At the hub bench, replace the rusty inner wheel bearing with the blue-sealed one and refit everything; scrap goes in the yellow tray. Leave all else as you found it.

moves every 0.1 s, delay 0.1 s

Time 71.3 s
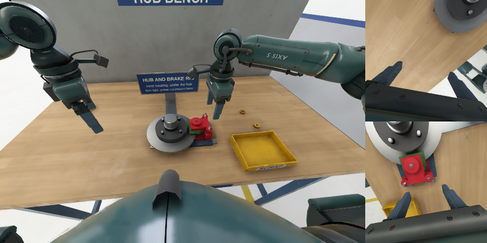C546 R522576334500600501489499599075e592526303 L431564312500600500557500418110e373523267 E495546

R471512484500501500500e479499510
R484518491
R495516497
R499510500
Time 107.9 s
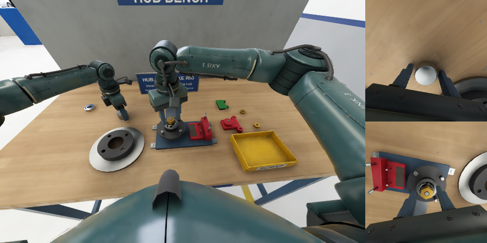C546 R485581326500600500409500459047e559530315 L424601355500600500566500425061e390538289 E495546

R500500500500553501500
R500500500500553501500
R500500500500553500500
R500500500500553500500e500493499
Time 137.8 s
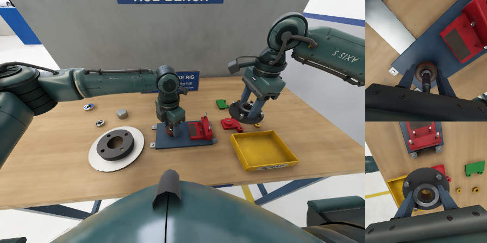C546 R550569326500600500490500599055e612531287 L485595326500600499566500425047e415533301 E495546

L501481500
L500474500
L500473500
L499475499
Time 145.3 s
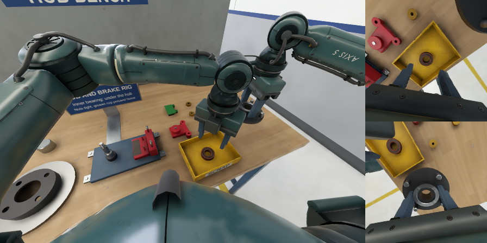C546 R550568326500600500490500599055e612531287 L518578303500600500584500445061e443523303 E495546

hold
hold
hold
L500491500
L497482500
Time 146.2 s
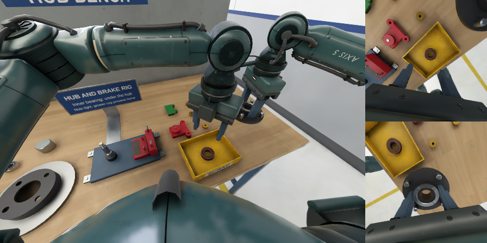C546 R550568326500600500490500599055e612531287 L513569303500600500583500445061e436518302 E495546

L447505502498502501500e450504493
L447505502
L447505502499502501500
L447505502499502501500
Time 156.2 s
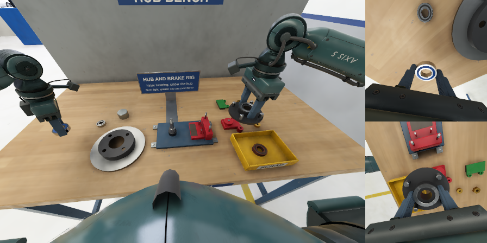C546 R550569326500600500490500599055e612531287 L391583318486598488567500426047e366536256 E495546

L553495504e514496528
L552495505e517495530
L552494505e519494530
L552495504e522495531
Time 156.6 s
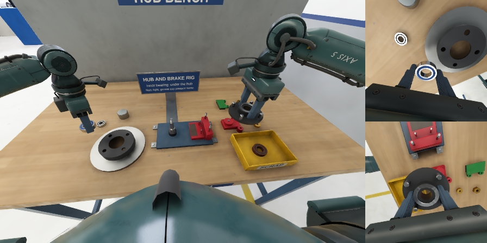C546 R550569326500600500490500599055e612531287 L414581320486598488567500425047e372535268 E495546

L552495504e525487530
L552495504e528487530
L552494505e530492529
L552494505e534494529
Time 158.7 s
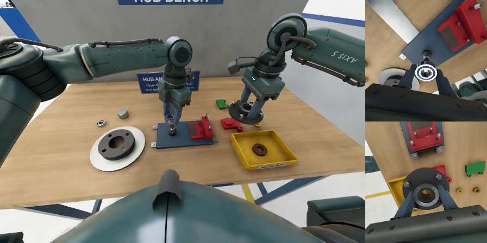C546 R550569326500600500490500599055e612531287 L485578327487598488567500425047e424526303 E495546

L499522500500502500500
L500515499500509500500
L500509500500515500500
L500508500500518500500e501500500
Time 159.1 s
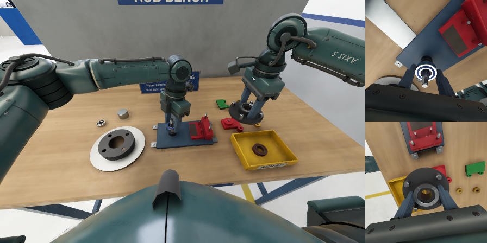C546 R550569326500600500490500599055e612531287 L485589327486598489564500423047e424531303 E495546

L500509499500518500500
L500512499500518500500
L500514499499517500500
L500514498499511500500
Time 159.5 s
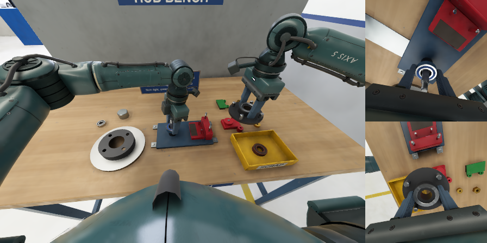C546 R550569326500600500490500599055e612531287 L485592327483598494538501408047e424532304 E495546

L500514498499505500500
L500515498
L500517498
hold
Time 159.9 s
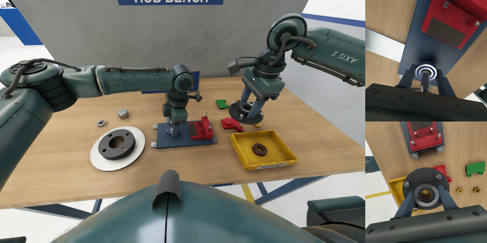C546 R550569326500600500490500599055e612531287 L485595327482598496528501404047e425533304 E495546

L499518498
hold
hold
L499509498
L500503498500500499516
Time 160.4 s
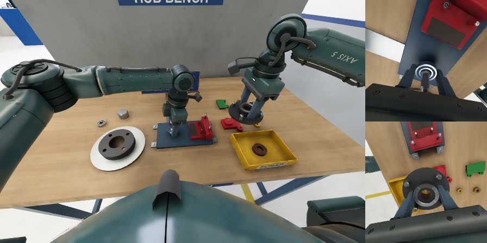C546 R550569326500600500490500599055e612531288 L485595328482598495528500404047e425533304 E495546

L500501498
hold
L499498500
L500497501
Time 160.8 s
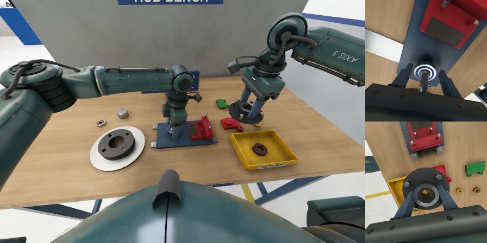C546 R550569326500600500490500599055e612531287 L485595327483598495528500404063e424533304 E495546

L500490500
R499498499 L500481499
R492497499500499500500 L500469500e500481498
R481496500500497500500 L498460500
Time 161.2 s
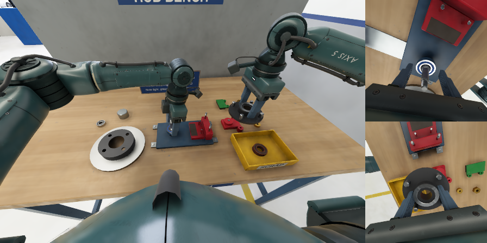C546 R549569326500600500490500599055e612531287 L485589327483598495528500404063e424531304 E495546

R468497500500495500500 L489459502
R456498500500493500500 L478466504500499499496
R449499500500492500500 L465485507501499498500
R447498500500492500500 L455504508501500497500
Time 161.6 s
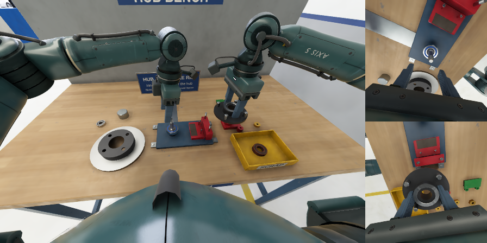C546 R534569326500600500481500598055e603530296 L478573328484599496529500404059e420523301 E495546

R447498500501492500500 L451512508500501497500e456507484
R447498500501492500500 L451514508501500497500
R447499499500492500500e454494520 L452513509501500498500
R447499500500492501500e454493516 L452514509501500498500
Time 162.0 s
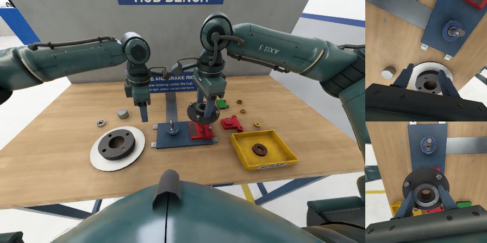C546 R510569326500600500469500595055e585528308 L457578332489599497528500404059e402526295 E495546

R450498500500492501500 L452514509501500497500
R455498500501493500500 L451513508501500497500
R466498500501495500500 L451513508501500497500
R478498500500497500500 L452513509501500498500
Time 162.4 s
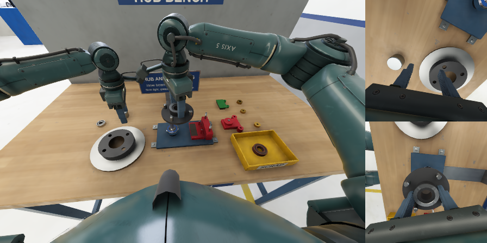C546 R489569326500600500459500591055e565526313 L436584336494600498528500404059e387531285 E495546

R490498500 L453513509501500498500e480505479
L453513509501500497500
L455512508501500497500
L459512507
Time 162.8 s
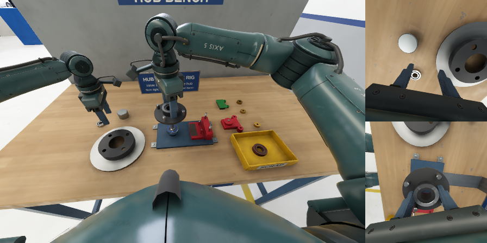C546 R485569326500600500457500590055e558526314 L414590340498600499528500404059e378534276 E495546

L471511505501500499500
L484510503
L494506501
L499502500500500500500
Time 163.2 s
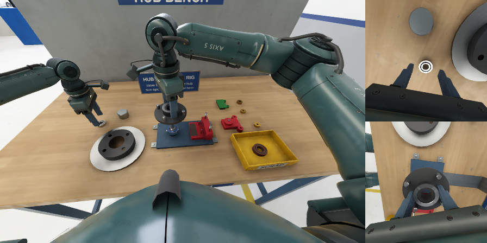C546 R485569326500600500457500590055e559526314 L404595342500600500528500404059e375537272 E495546

hold
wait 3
L501499500
hold
hold
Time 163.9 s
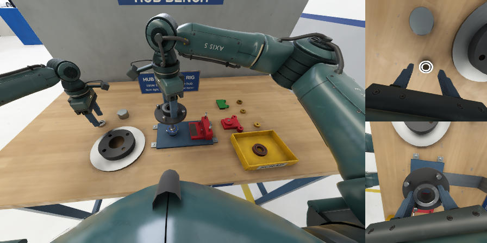C546 R485569326500600500457500590055e559526314 L404595342500600500528500404059e375537272 E495546

hold
R500503499 L500506500
R500510499 L500512499500500500489
R500517500500499500500 L499514499
R500521500 L499512500500500500470
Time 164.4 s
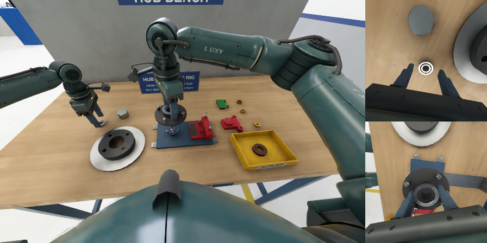C546 R485572326500600500457500590055e559527314 L404597342500600500528500404054e375538273 E495546

R500523500500500500500 L500507500
R500520500500502500500
R500514500500506500500 L500501499
R500508500500511500500
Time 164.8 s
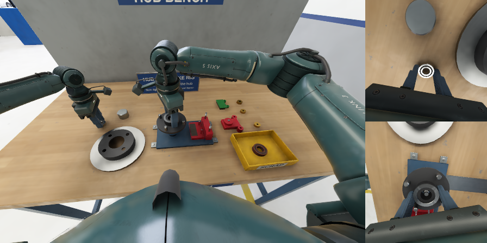C546 R485582326500600500458500591055e559532315 L404600342500600500528500404035e375539273 E495546

R500506499500513500500
R500506499500514500500 L500501500
R500506500500515500500
R500506500500514500500
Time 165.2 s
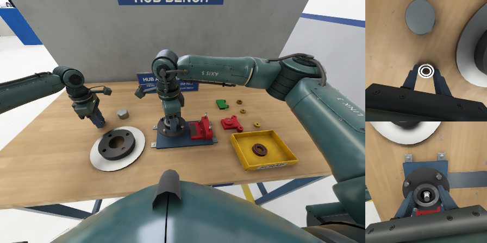C546 R485586326500600500475500597055e559534315 L404600342500600500528500404035e375539273 E495546

R500507500500509500500
R500508499500504500500
R500509499
R500512499
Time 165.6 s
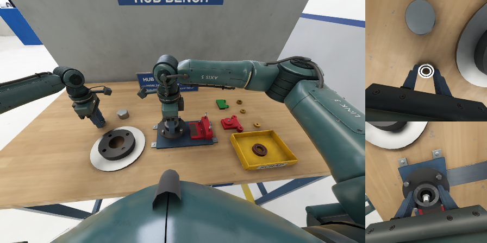C546 R485589326500600500490500599055e560536315 L404600342500600500528500404035e375539273 E495546

R500513499
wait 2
R500506499
R500502499500500500516 L500500501
R500501499 L501493500
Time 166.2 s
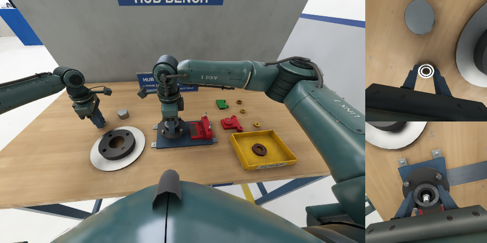C546 R485589326500600500490500600055e559536315 L404600342500600500528500404035e375540273 E495546

L504484499500499500500
L515477498500498500500e502488502
R500497500 L528475496500496500500e505486506
R500490500 L538479493500494500500
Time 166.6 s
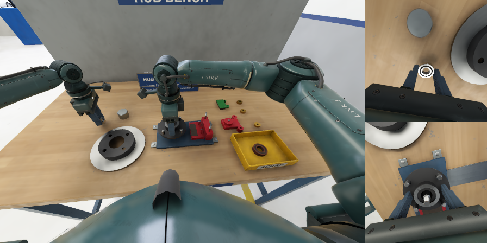C546 R485589326500600500490500600071e560536315 L407595341500600500529500404035e375537273 E495546

R501481500 L545485492500493500500
R504469502 L547487492500493500500
R509463506500500500479 L548487491500493500500
R523474515 L548487491499493500500e518491518
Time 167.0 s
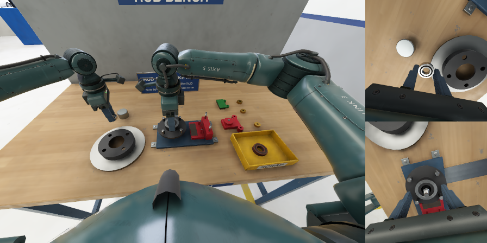C546 R486583326500600500490500600071e560531315 L423587338500600501537501407035e380533278 E495546

R537491523 L548488491499493499500e520491519
R543503528 L548488492500492499500e521491518
R544508528 L548488491500492500500
R544510528 L548488491500493500500
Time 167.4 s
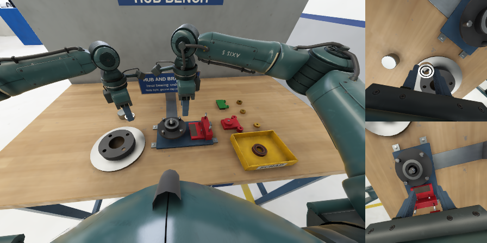C546 R500575335500600500490500600050e571530313 L446582334500600500549500413035e388530287 E495546

R544509528 L548487492500493500500
R544509528 L547487492500493500500
R544509528 L547488492500493499500e532489515
R544509528500501500500 L544489492500493499500
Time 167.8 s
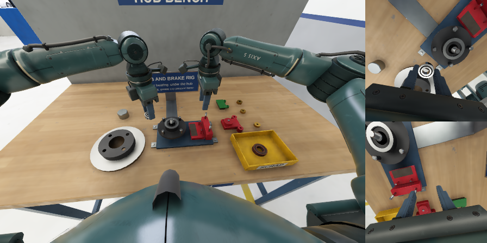C546 R519579348500600500490500600050e583533309 L468576330499600500558500419035e402526295 E495546

R544509528 L539491493500494500500
R544509527 L527499495500496500500
R543509527 L514506497
R543509528 L505506499500499499500
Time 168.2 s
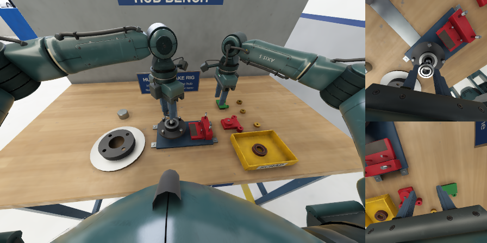C546 R538583360499600500491500600050e590535306 L484573327499600500565500424035e415523300 E495546

R544509528
R544509527500500499500
R543510527
R539512525
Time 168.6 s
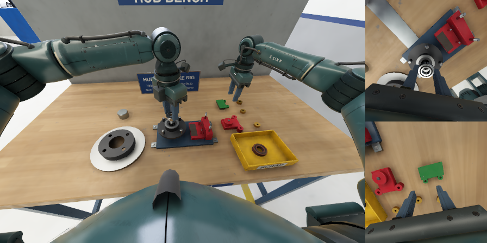C546 R555586371499600500491500600050e591537305 L486574327500600500566500425035e416524300 E495546

R533515522
R521516514
R508516506
R501510502
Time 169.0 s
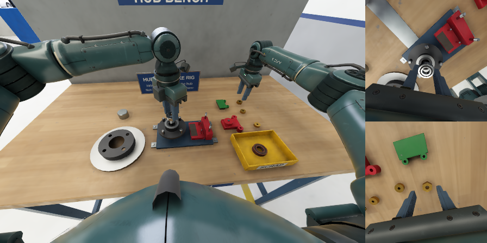C546 R572593382499600499491501600050e586539308 L485574327500600500566500425035e415524300 E495546

hold
hold
hold
R500503500500506500500 L500505501
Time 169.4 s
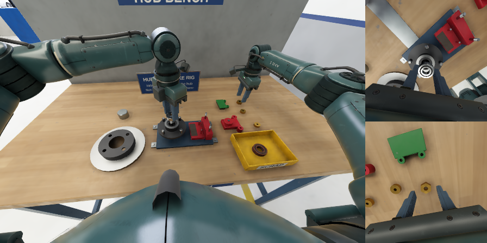C546 R572596382500600500491500600050e585540308 L485574327500600500566500425035e415524300 E495546

R500507500500511500500 L500510501
R500511500500514500500 L500512501500503500500
R500512499500515500489 L500511500500506500500
R500512499501510500500 L500509500500511500500
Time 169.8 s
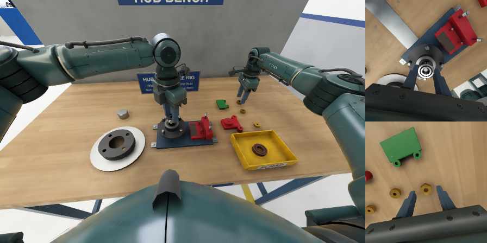C546 R572598382500600500505500600050e585541308 L485578327500600500564500423035e415526301 E495546

R500510500500503500471 L500507500500515500500
R501506500500500500500 L500506500500516500500
L500505500500516500500e500500500
R500501500 L500507500500516500500
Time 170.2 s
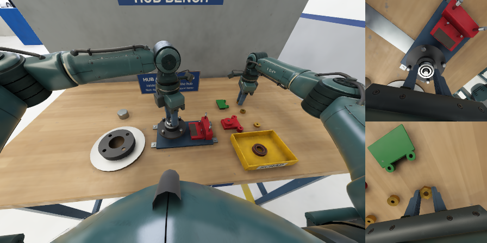C546 R572602382500600500514500599027e585543308 L485581327500600500548500412035e415528301 E495546

L500510500500515500500
L500513500500510500500
L501512500
L501513500500501500500
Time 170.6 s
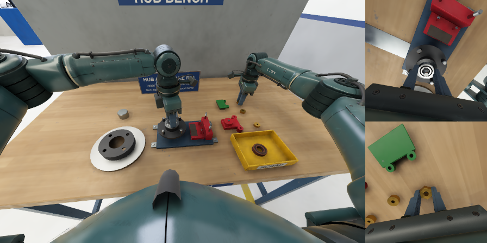C546 R573602382500600500514500599026e586543308 L485583327500600500529500404035e415529301 E495546

L501516500
L500517500
hold
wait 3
R501502503
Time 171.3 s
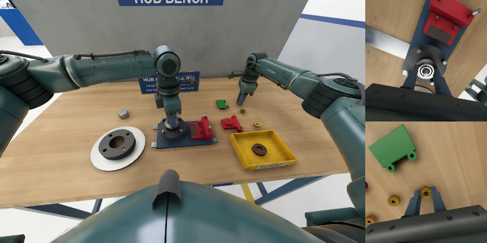C546 R572603382500600500514500599026e585544308 L485583328500600500528500404035e415530302 E495546

hold
hold
hold
R498493500500498500500 L501509500
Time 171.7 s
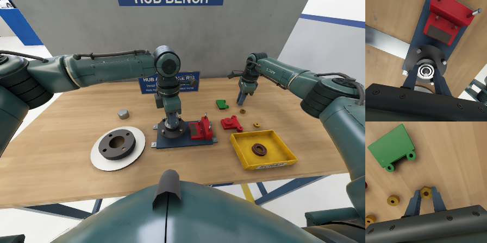C546 R573603383500600500514500599026e585544309 L485583328500600500528500404035e415530302 E495546

R493485498500495500500 L501503500500500500516
R481481490500484500500 L501501500
R468482480499473500500
R460483474500467500500
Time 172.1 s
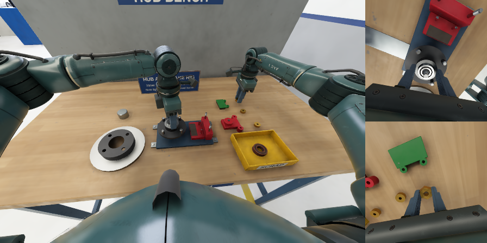C546 R567596379500600500496500600026e588541307 L485583327500600500528500404051e415529301 E495546

R456484472500464500500e508490496 L499497500e500499500
R455485472499462500500 L499490500e500493499
R454485472499462500500 L497482501
R454485471499462500500 L487478507
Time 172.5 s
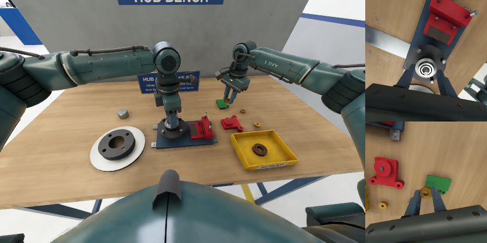C546 R550590368500600501450499587026e592537305 L485581327500600500528500404051e415528301 E495546

R454485471499463500500 L473480513500500500517
R454485472499463500500 L461493518
R454485472500463500500 L455507521
R455485472500463500500 L453514522e474507489
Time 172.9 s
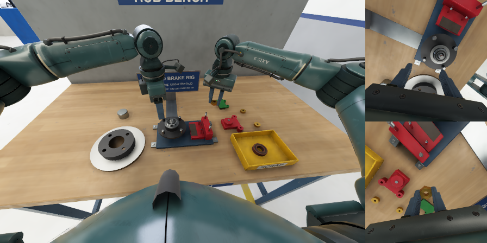C546 R530583355500600500411500545026e587535307 L475574332500600500528500404066e408526298 E495546

R455485472499463500500 L453514522
R455485472499462500500 L452513523
R455485472500462500500 L452514522
R455485471500463500500 L453514522
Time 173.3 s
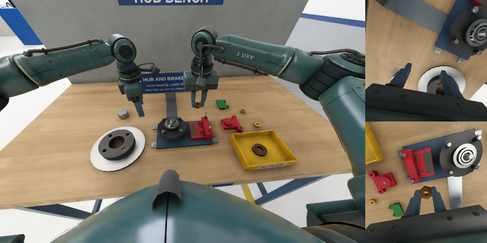C546 R510577343500600500401500489026e578532311 L454580342501600500528500404068e397530293 E495546

R456486472500464500500 L453514522
R459493474500466500500 L455513521e491505494
R465500478500471500500 L460512519e495503497
R479509487500482500500 L472512513500500501500
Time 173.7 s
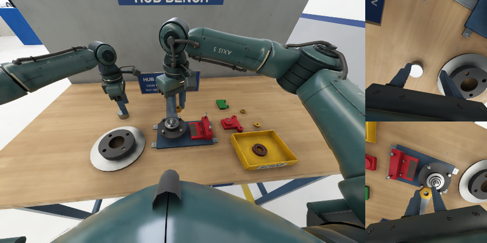C546 R491571330500600500421500438026e564529314 L433586352501600500528500404068e392533289 E495546

R491515495500492500500 L484512507
R498511499 L494507504
R500504500
L500500500
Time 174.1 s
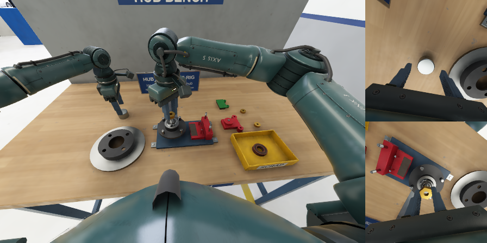C546 R485575327500600500434500425026e559531315 L424590356500600500528500404068e391535289 E495546

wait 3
R500499499
hold
R500499499
hold
